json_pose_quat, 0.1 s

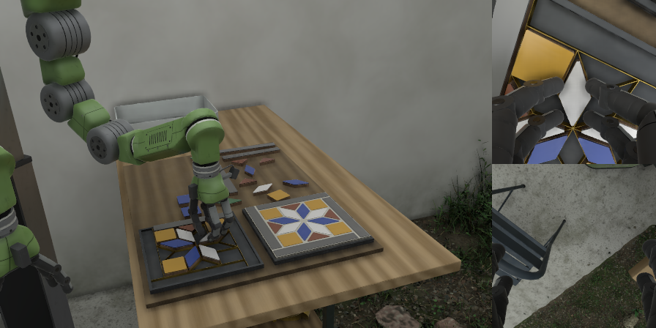R 446 -268 137, 0 0 -100, 0 100 0, 126, tips 18 -74 147, 18 74 147, -18 74 147, -18 -74 147. L 505 176 47, 0 0 -100, 95 -33 0, 20, tips 18 18 146, 18 -18 146, -18 -18 147, -18 18 146. Base. Camera 1056 -575 630, -47 78 -41, 87 49 -5
{"right": {"position": [0.446, -0.268, 0.137], "rotation": [0.001, 0.000, -1.000, 0.000], "gripper": 0.126, "thumb": [0.018, -0.074, 0.147], "index": [0.018, 0.074, 0.147], "middle": [-0.018, 0.074, 0.147], "ring": [-0.018, -0.074, 0.147]}, "left": {"position": [0.505, 0.176, 0.047], "rotation": [0.000, 0.814, 0.580, 0.001], "gripper": 0.020, "thumb": [0.018, 0.018, 0.146], "index": [0.018, -0.018, 0.146], "middle": [-0.018, -0.018, 0.147], "ring": [-0.018, 0.018, 0.146]}, "base": [0.000, 0.000, 0.000]}

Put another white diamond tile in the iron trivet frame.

{"left": {"position": [0.505, 0.176, 0.050], "gripper": 0.021, "thumb": [0.018, 0.019, 0.147], "index": [0.018, -0.019, 0.147], "ring": [-0.018, 0.019, 0.146]}}
